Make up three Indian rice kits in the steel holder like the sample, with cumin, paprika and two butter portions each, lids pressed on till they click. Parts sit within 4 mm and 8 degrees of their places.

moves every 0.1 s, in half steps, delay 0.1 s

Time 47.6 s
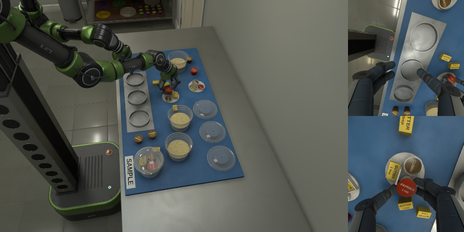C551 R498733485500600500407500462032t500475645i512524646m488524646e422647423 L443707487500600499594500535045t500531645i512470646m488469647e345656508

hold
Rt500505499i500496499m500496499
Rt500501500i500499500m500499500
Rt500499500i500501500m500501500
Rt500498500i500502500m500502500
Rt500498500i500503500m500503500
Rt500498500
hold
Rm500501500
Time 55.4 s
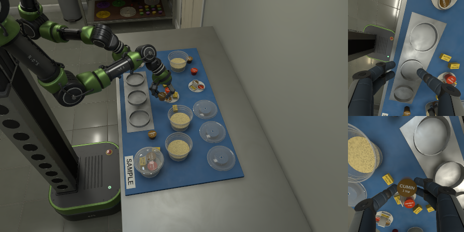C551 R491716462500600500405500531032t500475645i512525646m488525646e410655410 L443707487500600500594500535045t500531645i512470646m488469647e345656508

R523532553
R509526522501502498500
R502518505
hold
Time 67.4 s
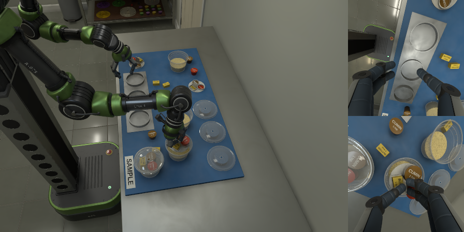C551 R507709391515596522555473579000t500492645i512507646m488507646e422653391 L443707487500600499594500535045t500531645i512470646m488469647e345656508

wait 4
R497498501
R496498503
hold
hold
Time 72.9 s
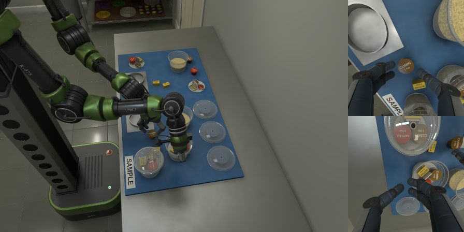C551 R509707373505599509477492597007t500487645i512511647m488511647e416655390 L479727414500600500594500465045t500531645i512470646m488469647e398651475

Rt500476500i500525500m500525500 L497532501500498500500
Rt500473500i500528500m500528500 L497530501
Rt500472500i500529500m500528500 L497522501
Rt500472500i500529500m500528500 L497516501
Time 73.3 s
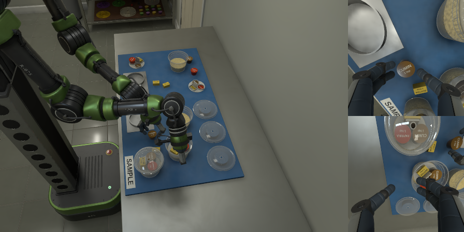C551 R509707373505599509477493597052t500464645i512534647m488534647e416655390 L479731414500600500594500466045t500531645i512470646m488469647e400650474

Rt500472500i500527500m500527500
Rt500480499i500521499m500521499
Rt500488499i500512499
hold
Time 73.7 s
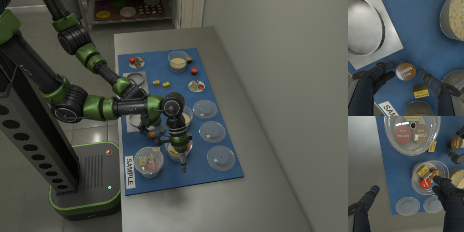C551 R509707373505599509477493597119t500431646i512567647m488567647e416655390 L479733414500600500594500466045t500531645i512470646m488469647e400650473

hold
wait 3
L497498505
hold
hold
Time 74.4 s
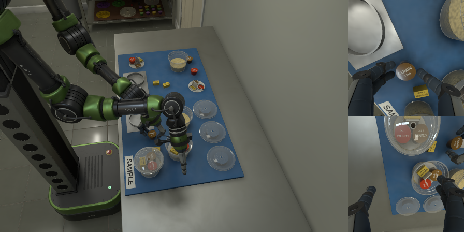C551 R509707373505599509477492597126t500426645i512572647m488572647e416655390 L479733414500600500594500466045t500531645i512470646m488469647e400650473

hold
L499498502
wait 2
Lt500495500i500505500m500505500
hold
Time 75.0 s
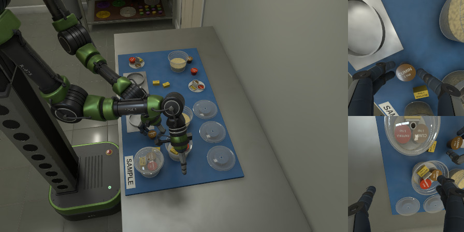C551 R509707373505599509477492597126t500426645i512572647m488572647e416655390 L480733415500600500594500466045t500531645i512470646m488470647e400650474

Lt500495500i500505500m500505500
Lt500495500i500505500m500505500
Lt500495500i500505500m500505500
Lt500498500i500501500m500502500
Lt500495498i500503499m500504499
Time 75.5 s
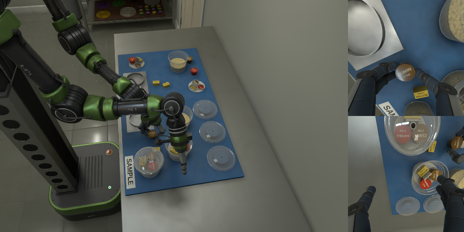C551 R509707373505599509477493597126t500426645i512572647m488572647e416655390 L480733415500600500594500466034t500526646i512476647m488475647e400650474

Lt500492497i500505498m500506498
Lm500507498
L497496501t500491498i500507499m500508498
R498498504500496500500 L496488503i500507499
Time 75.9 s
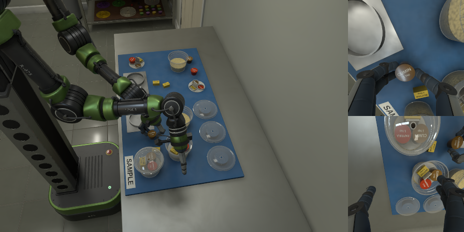C551 R509707373505599509477493597126t500426645i512572647m488572647e416655390 L480733415500600500594500466032t500525645i512476646m488475647e400650474

R498496504498488499500 L497474507
R498496504496472500500 L492460531500494500500
R496496503492454498500 L483448569500486500500
R496498503489438499500 L473446609500476500500
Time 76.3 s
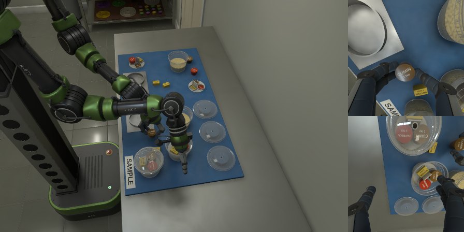C551 R509707374505600508471493595126t500426645i512572647m488572647e415655390 L479730416500600500594500467032t500524645i512476647m488475647e398651475

R496496503488430501500 L465452639500470500500
R498494504488430501500 L462460655500466500500
R499496502490438502500 L460466663502466501500
R499498502493450501500 L461472665502464501500
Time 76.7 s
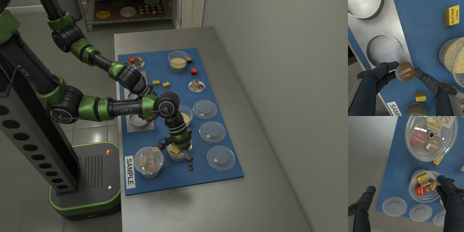C551 R509706374502600504439498579126t500426645i512572647m488572647e411657390 L475723435500600499598500481032t500524645i512476647m488475647e387657488

R500498500495464502500 L461476665502464501500
R497498501497478501500 L461480665502464501500
L460484665502464501500
R497498501 L460486665502464501500
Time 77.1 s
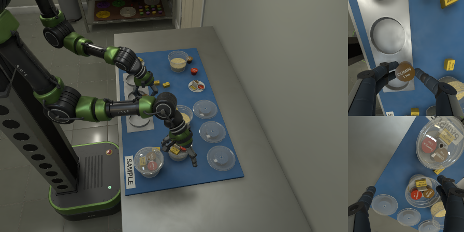C551 R509706374500600500422500563126t500426645i512572647m488572647e409657390 L469718461500600499600500500032t500524645i512476647m488475647e373659498

L460488665503464499500
L461490665503464499500
L461492665503464499500
L461494667502464501500
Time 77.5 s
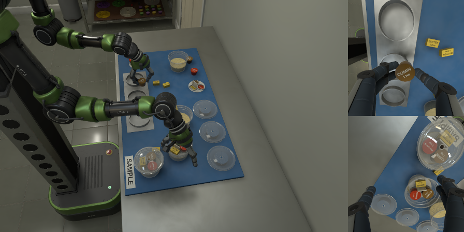C551 R509706374500600500421500562126t500426645i512572647m488572647e409657390 L463716488500600499598500520032t500524645i512476647m488475647e361659501

L460498665502464501500
L460502665502464501500
L460506663503464499500
L463512653503468499500
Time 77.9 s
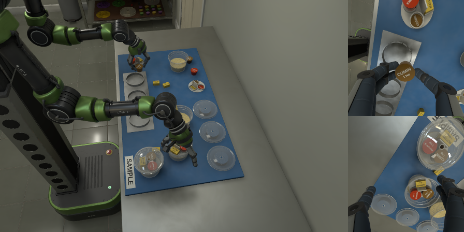C551 R509706374500600501421500562126t500426645i512572647m488572647e409657390 L457716514500600499592501539032t500524645i512476647m488475647e355658498

L468520633503472499500
L476526602502478501500
L486528562
L492524531
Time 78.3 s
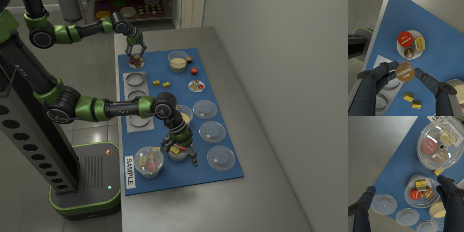C551 R509706374500600501421500562126t500426645i512572647m488572647e409657390 L452718536500600499584500554032t500524645i512476647m488475647e357658495

L497518512
hold
hold
hold
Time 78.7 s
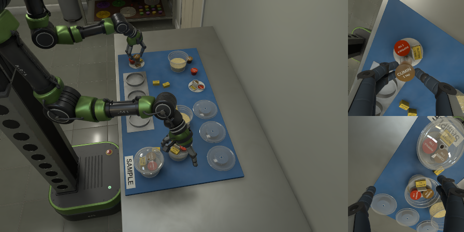C551 R509706374500600500421500562126t500426645i512572647m488572647e409657390 L451722540499600500583501556032t500524645i512476647m488475647e358659495

L500500500
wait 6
R497500496 L496500498
hold
hold
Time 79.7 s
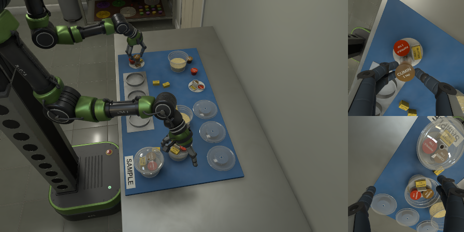C551 R509706374500600500421500562126t500426645i512572647m488572647e409657390 L451722540500600500583500556032t500524645i512476647m488475647e358659495

hold
R497498501
hold
L500502500
L499512502501498498500
L501526503
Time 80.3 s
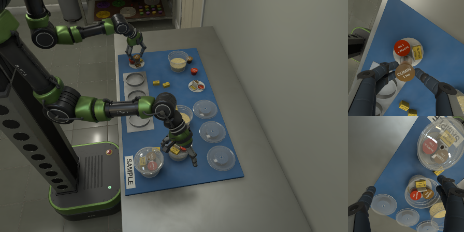C551 R509706374500600500421500562126t500426645i512572647m488572647e409657390 L451722540500600500583500556032t500524645i512476647m488475647e358659495

L499538502
L499542502
L497538501
L497532501
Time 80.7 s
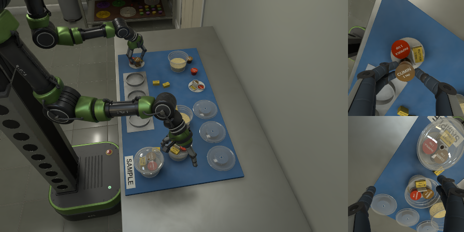C551 R509706374500600500421500562126t500426645i512572647m488572647e409657390 L451728540500600500582500557032t500524645i512476647m488475647e359659495

L498524499
L498518499
hold
hold
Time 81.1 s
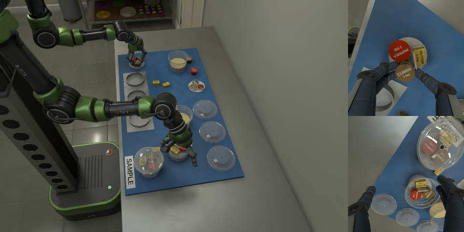C551 R509706374500600500421500562126t500426645i512572647m488572647e409657390 L451732540500600500582500557032t500524645i512476647m488475647e359659496

hold
hold
R498496514500488500500 Lt500496499i500504499m500504499
R499496535498476499500 Lt500499500i500501500m500501500
R500496566498454499500 Lt500502500i500498500m500498500
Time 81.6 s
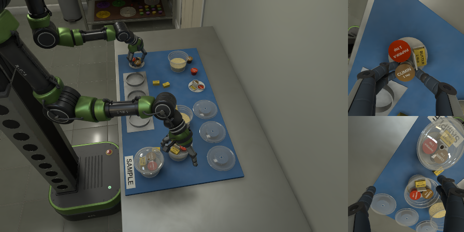C551 R509706375500600500420500559126t500426645i512572647m488572647e409657390 L451733540500600500582500557032t500525645i512476647m488475647e359659496

R498502592500436500500 Lt500503500i500497500m500497500
R498518597500432500500 Lt500503500i500496500m500496500
R498536588500440500500
R499542559501460498500 Lm500499500
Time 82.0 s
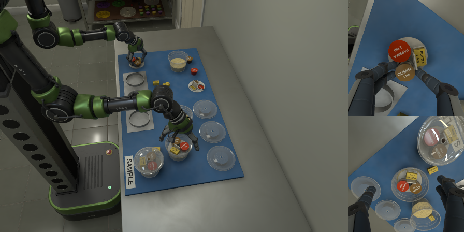C551 R509708388500600499405500531126t500426645i512572647m488572647e407658391 L451733540500600500582500557039t500528646i512473647m488472647e359659496

R497540530501478498500 L500496500t500501500
R498528510 L498476499t500501500
R496516503 L499450502497498501500
R497506501 L497414512492488507500
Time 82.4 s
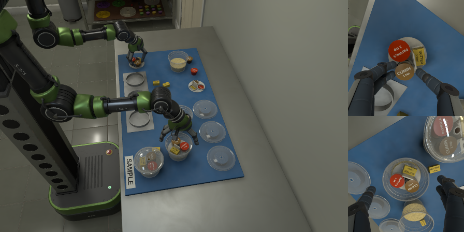C551 R509714394500600499402500517126t500426645i512572647m488572647e405658392 L452731540500600500582500557041t500529646i512472647m488471647e359659496

R497502501 L496388522485476513500
L497384534479462521500
R500500500 L497398539475456526500
L496426536477460525500
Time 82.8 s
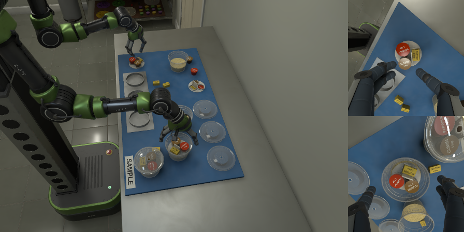C551 R509714394501600500402501517126t500426645i512572647m488572647e405658392 L451715544494599492573510567041t500529646i512472647m488471647e363659497

L496450527484470519500
L496472514490484513500
L497486505495492506500
hold
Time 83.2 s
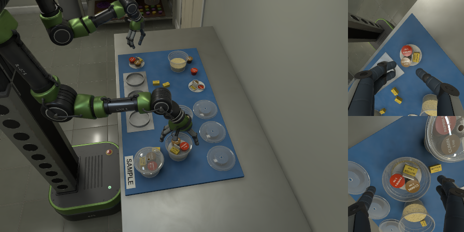C551 R510714394500600500402501518126t500426645i512572647m488572647e405658392 L451707548486597481560524576041t500529646i512472647m488471647e373659502

L497496501
hold
hold
R499514497 Lt500492500i500509500m500509500
R498528495501500503500 Lt500488500i500513500m500513500
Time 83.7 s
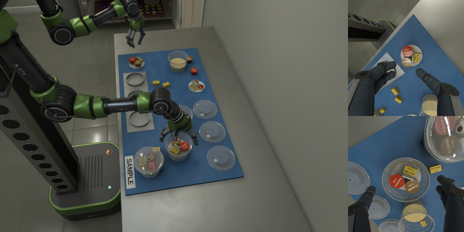C551 R509714394501600500402501518126t500426645i512572647m488572647e405658392 L450706548485597480559525577041t500529646i512472647m488471647e374659503

R498534495 Lt500488500m500513500
R497532496 Lt500496499i500503499m500503499
R496524498 Lt500497500i500503500m500504500
R498518499 Lt500497499i500503499m500503499
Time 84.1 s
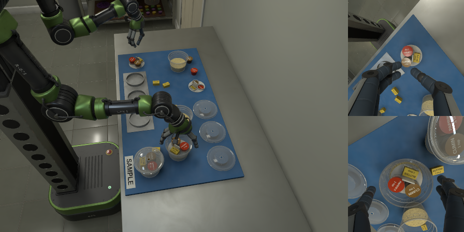C551 R510719393499600500402499518126t500426645i512572647m488572647e406658392 L451706548485597480559525577018t500518645i512483647m488483647e374659503

Lt500494498i500506498m500506498
Lt500499500i500502500m500502500
Lt500497499i500502499m500503499
Lt500501501i500499501m500499501
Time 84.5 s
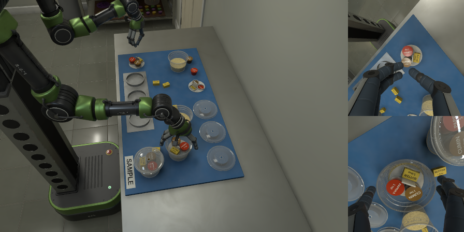C551 R510721393499600500402499518126t500426645i512572647m488572647e406658392 L450706548485597480559525577011t500514644i512486646m488486646e374659503

Lt500502501i500499501
Lm500498501
Rt500510500i500491500m500491500
Rt500513500i500488500m500488500
Rt500512500i500489500m500488500
Rt500501501i500501500m500501500
Rt500504502i500500501m500498501
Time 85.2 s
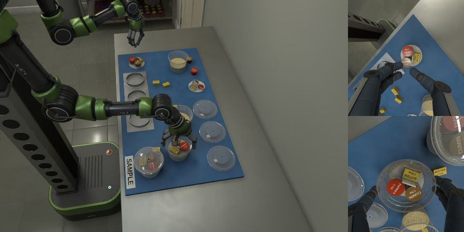C551 R510722393499600500402499518109t500436645i512562647m488562646e406658392 L451706548485597480559525577014t500516645i512485647m488485647e374659503

Rt500509503i500495502m500494502
Rt500511502i500493502
Rt500512501i500492501m500491501
R496498500
Ri500492501m500491502
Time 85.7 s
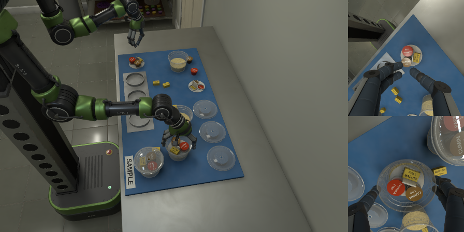C551 R510721393499600500402499518107t500438646i512562647m488563647e406658392 L451706548485597480559525577014t500516645i512485647m488485647e374659503

R497488501t500510502
R497476501m500491502
R495450506
R487420518500504500500
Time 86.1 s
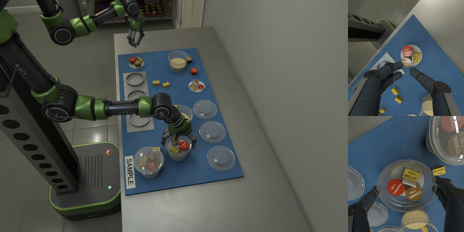C551 R509720393499600500402499518107t500438646i512562647m488563647e406658392 L451706548485597480559525577014t500516645i512485647m488485647e374659503

R474398536500510500500
R458394560500518500500
R443408584500524500500
R432428601500528500500 L498500499
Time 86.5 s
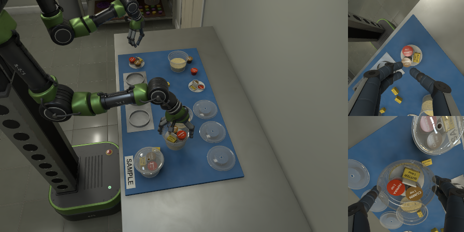C551 R505705400500600500403500523107t500438646i512562647m488563647e403658393 L451706548485597480559525577014t500516645i512485647m488485647e374659503

R425450611500530500500
R423466616500532500500
R420482617500532500500
R419492619500534500500 L498498499
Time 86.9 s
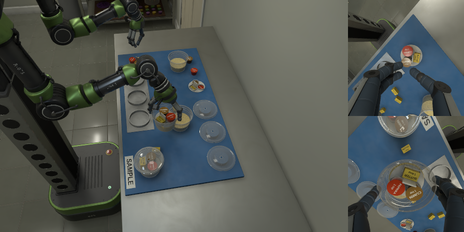C551 R494697418500600500408500539107t500438646i512562647m488563647e398659395 L451707548485597480559525577014t500516645i512485647m488485647e374659503

R419502619500534500500
R419508619500534500500
R422516618500532500500
R422522618500532500500
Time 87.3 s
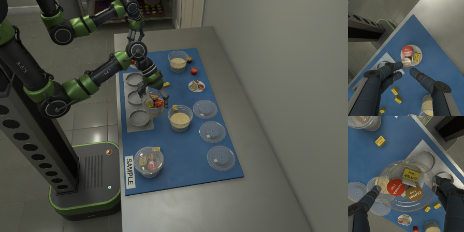C551 R481698437500600499417501556107t500438646i512562647m488563647e397659397 L451706548485597480559525577014t500516645i512485647m488485647e374659503

R422528618502532501500
R420532617502532501500
R422536613502532501500
R424542608500530500500
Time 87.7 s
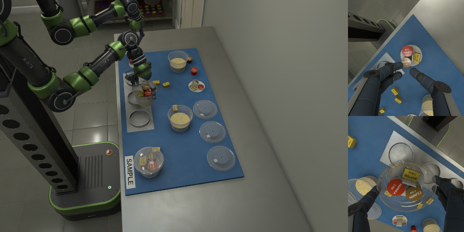C551 R468702456501600499428501570107t500438646i512562647m488563647e399658403 L451706548485597480559525577014t500516645i512485647m488485647e374659503

R432548596500528500500
R445550578502522501500
R461546554502516501500
R477536529
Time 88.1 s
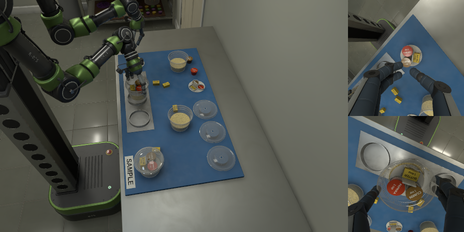C551 R458710472501600499440501580107t500438646i512562647m488563647e401656412 L451707548485597480559525577014t500516645i512485647m488485647e374659503

R490524513
R496514500
hold
R499502497
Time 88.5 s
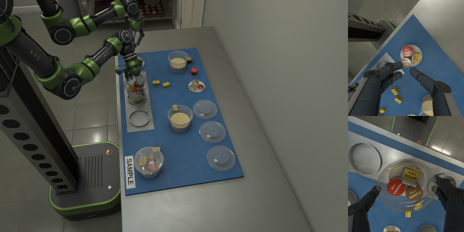C551 R456715474500600499442501581107t500438646i512562647m488563647e402655415 L451706548485597480559525577014t500516645i512485647m488485647e374659503

hold
hold
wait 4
R498498495
hold
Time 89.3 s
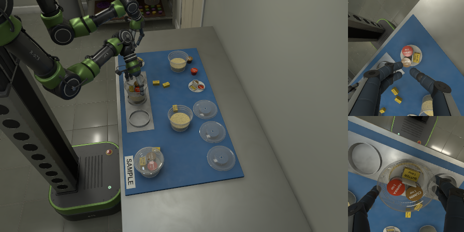C551 R456715474500600500442500581107t500438646i512562647m488563647e402655415 L451706548485597480559525577014t500516645i512485647m488485647e374659503

hold
hold
R495500496503500499500
R494504495
R494512495504500500500
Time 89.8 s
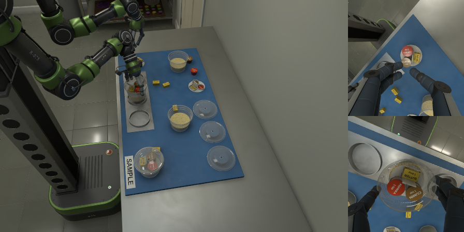C551 R456715474500600500442500581107t500438646i512562647m488563647e402656414 L451707548485597480559525577014t500516645i512485647m488485647e374659503

R495520496
R497522496
R499522497
R499516497
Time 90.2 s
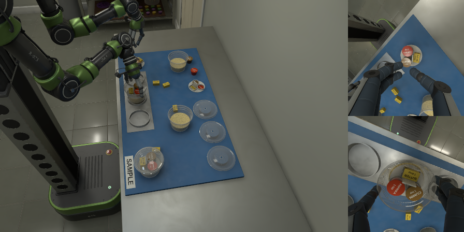C551 R456718474500600502442499581107t500438646i512562647m488563647e401656413 L451706548485597480559525577014t500516645i512485647m488485647e374659503

R498510499
hold
R498500499
hold
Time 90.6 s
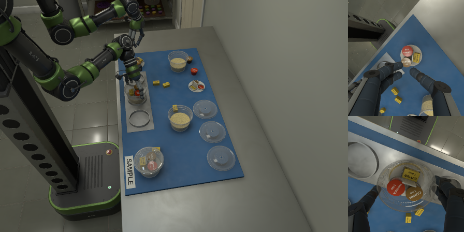C551 R456721474500600502442499581107t500438646i512562647m488563647e401656413 L451706548485597480559525577014t500516645i512485647m488485647e374659503

hold
R499500497t500505501i500496501m500496501 L499518497
Rt500499500i500500501m500500501 L499538497
Rt500498500i500502500m500502500 L499566497
Rt500498500i500502500m500502500 L499580497502500501500
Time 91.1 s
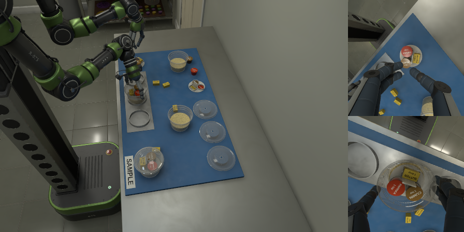C551 R456721474500600502442499581110t500436646i512563647m488564647e401656413 L451710548485597480559525577014t500516645i512485647m488485647e374659503

Rt500497500i500503500m500503500 L499574497
Rt500497500i500504500m500504500 L499552497
Ri500502500m500502500 L499530497
R499496497t500497500i500501500m500501500 L499514497501500498500
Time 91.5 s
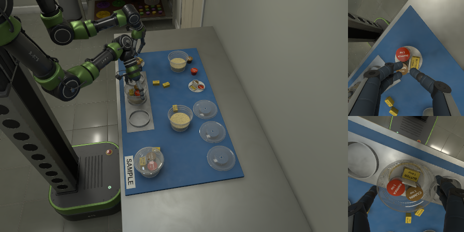C551 R456721474500600502442499581118t500433646i512567647m488568647e401656413 L451721548485597481559525577014t500516645i512485647m488485647e374659502

R497482496i500501500 L499506497
R501464494
R518448475
R537442454m500501500
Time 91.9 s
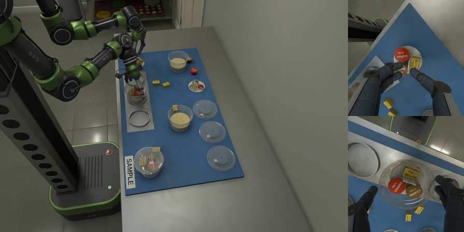C551 R456718473500600502442499581121t500430646i512569647m488568647e401656413 L451723548485597481559524577014t500516645i512485647m488485647e373659502

R555450435
R561462427498500499500
R552476436
R538484452
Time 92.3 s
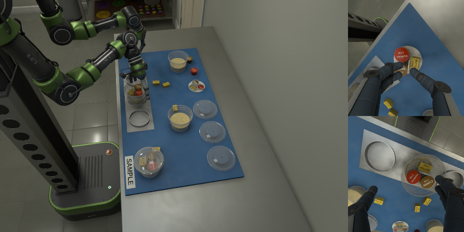C551 R465710464500600502442499581122t500430646i512569647m488569647e401657409 L451723548485597481559524577014t500516645i512485647m488485647e373659502

R520492472
hold
hold
L498500499
